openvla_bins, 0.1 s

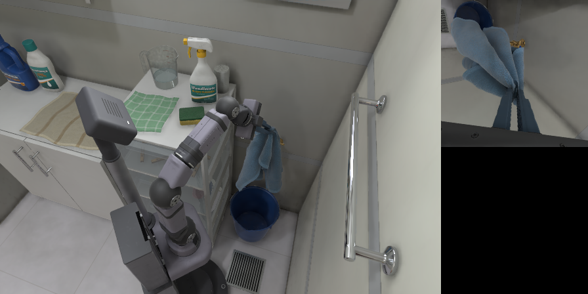R 172 -66 1049, 55 18 81, 25 -97 4, 11. Camera 1950, -1 -64 -77

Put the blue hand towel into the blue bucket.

128 132 133 128 128 128 13
